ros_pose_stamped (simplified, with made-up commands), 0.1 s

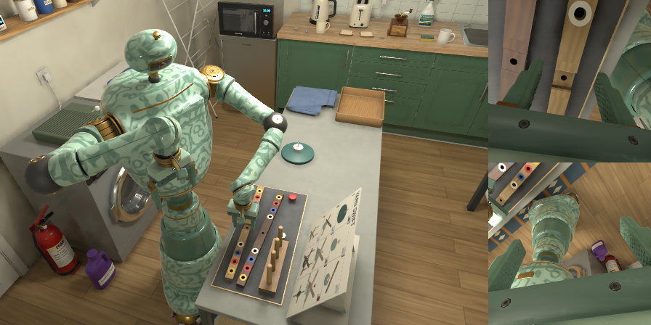R 371 -225 442, 0 0 -100, 0 -100 0, 110. L 379 28 70, -1 1 -100, -89 -46 0, 60. Base. Camera 994 -567 1127, -54 54 -65, 72 69 -3
right_pose: {position: {x: 0.3706, y: -0.2253, z: 0.4424}, orientation: {x: -1.000, y: 0.000, z: 0.001, w: 0.001}}
right_gripper: {position: 0.1100}
left_pose: {position: {x: 0.3793, y: 0.0276, z: 0.0699}, orientation: {x: -0.854, y: 0.520, z: 0.005, w: 0.002}}
left_gripper: {position: 0.0599}
base: {forward: 0.0000, left: 0.0000, turn_left: 0.000}

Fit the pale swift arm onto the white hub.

right_pose: {position: {x: 0.3708, y: -0.2254, z: 0.4425}, orientation: {x: -1.000, y: 0.000, z: 0.001, w: 0.001}}
left_pose: {position: {x: 0.3799, y: 0.0279, z: 0.0661}, orientation: {x: -0.854, y: 0.520, z: 0.005, w: 0.003}}
left_gripper: {position: 0.0459}
base: {forward: 0.0002, left: -0.0001, turn_left: 0.000}
